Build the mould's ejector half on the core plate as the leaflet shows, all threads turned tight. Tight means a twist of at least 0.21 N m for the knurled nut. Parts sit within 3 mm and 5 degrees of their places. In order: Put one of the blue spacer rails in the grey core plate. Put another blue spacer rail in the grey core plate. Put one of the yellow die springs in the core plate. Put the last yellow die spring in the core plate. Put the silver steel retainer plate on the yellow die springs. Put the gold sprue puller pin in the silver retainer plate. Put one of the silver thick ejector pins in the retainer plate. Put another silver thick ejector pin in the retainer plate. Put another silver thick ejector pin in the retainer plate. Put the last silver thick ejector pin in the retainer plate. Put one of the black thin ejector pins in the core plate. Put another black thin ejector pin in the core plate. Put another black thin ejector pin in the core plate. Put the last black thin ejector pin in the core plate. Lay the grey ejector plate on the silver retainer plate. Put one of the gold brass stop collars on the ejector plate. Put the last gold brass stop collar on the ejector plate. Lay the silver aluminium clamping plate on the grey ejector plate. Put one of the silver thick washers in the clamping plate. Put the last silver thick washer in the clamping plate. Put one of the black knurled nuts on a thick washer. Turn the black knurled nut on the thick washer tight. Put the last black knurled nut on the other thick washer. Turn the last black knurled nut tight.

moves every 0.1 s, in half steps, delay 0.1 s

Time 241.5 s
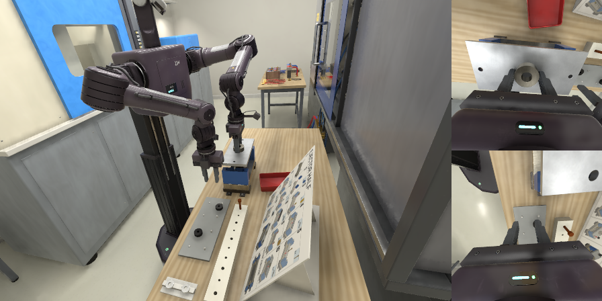C529 R474625423500600500597500476033e425518383 L504613462500600500475500403049e523514527

L498502503
L498500503
hold
hold
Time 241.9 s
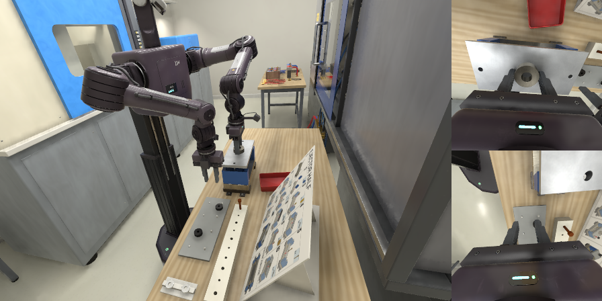C529 R474625423500600500597500476033e425518383 L504615462500600500475500403049e523515527

hold
hold
L499506502e498502493
L499518502e497510490
L498518503e499512494
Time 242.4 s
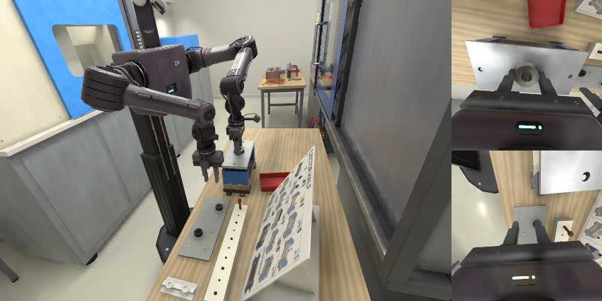C529 R474625423500600500597500476033e425518383 L504617462499600500475500403049e523515527

L499512504e498510493
Le498502496
L498496503
hold
